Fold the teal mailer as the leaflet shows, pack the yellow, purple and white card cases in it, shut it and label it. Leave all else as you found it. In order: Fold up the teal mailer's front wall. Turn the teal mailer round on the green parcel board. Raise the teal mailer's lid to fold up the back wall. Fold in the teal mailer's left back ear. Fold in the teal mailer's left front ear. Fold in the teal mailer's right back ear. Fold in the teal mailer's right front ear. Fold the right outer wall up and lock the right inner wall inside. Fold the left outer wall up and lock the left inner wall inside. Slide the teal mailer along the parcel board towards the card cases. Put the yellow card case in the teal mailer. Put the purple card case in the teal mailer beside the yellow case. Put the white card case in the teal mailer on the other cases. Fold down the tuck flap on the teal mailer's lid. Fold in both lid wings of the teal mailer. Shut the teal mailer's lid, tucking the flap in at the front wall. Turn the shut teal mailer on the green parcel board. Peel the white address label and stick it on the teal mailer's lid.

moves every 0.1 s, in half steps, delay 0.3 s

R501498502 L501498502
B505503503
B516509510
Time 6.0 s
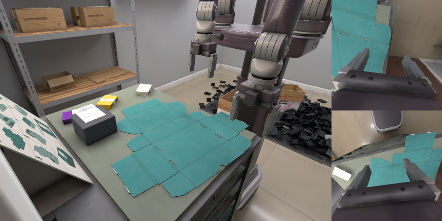C531 R536572442500600500567500425094e548451466 L564588370500600500566500425094e586469393

B528516518
B534520522
B531518520
B519511513
R504496511
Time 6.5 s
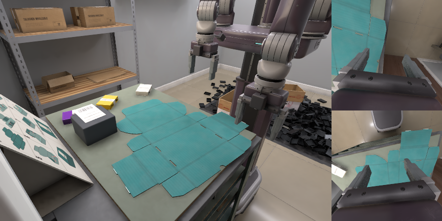C531 R535572432500600500569500428094e546451458 L565588360500600500569500427094e587469386

hold
hold
hold
hold
hold
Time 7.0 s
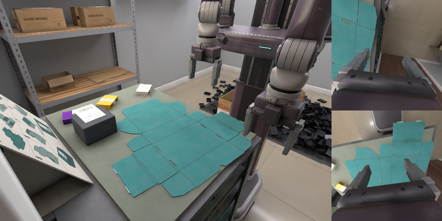C531 R535572422500600500571500430094e545450446 L567588351500600500571500429094e588468376

hold
hold
hold
hold
R500498500
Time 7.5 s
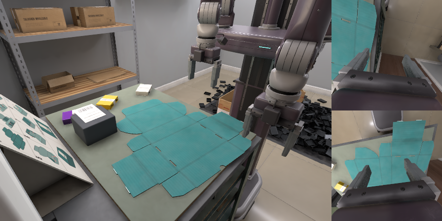C531 R534572420500600501571500430094e544451446 L567589350500600501571500429094e588469375

R499498498e501504506 L499498498e502504503
Re503506514 Le506504506
Re505510518 Le508506509
Re505510518 Le508508509
R502500503e503510514 L502498503e507508508
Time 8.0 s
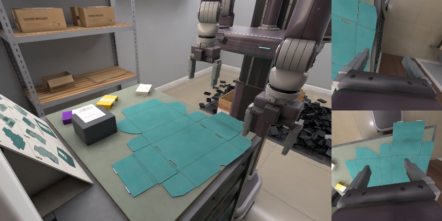C531 R535572420500600500571500430094e545451446 L567589350500600500571500429094e588470376

Re502508508 L501500502e502508503
hold
hold
hold
hold
